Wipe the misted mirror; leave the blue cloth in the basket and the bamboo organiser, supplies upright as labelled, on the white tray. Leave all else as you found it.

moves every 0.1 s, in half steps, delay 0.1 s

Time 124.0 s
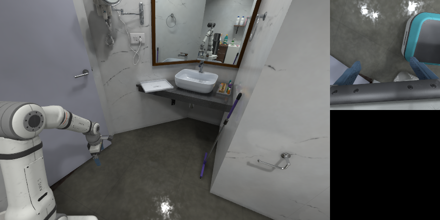C534 R412678386499600500518500402110e407557317

R595440486501518498500
R594440484501516498500
R586446486498514499500
R566460489498512499500
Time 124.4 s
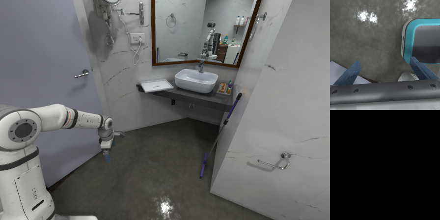C534 R430667383499600501507501400110e410555310

R541474494499508497500
R517488498
hold
R500500500500500500500
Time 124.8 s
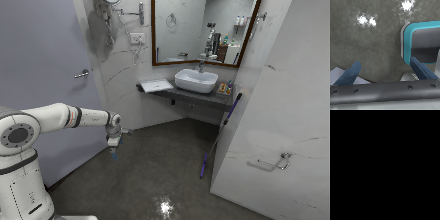C534 R440661381500600500501500400110e411555307

hold
hold
E496499
E481498
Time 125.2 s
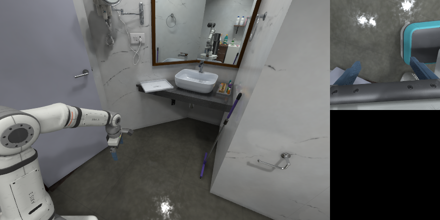C534 R440661381500600500501500400110e411555307

E457496
E428493
E399491
E374488
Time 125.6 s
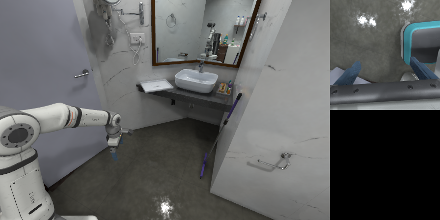C534 R440661381500600500501500400110e411555307

E353487
E338485
E329484
E326484
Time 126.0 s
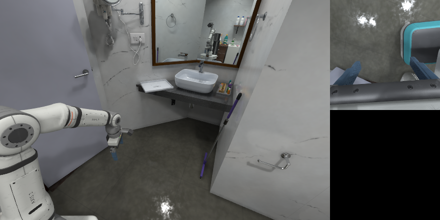C534 R440661381500600500501500400110e411555307

E330484
E341485
E358487
E381489
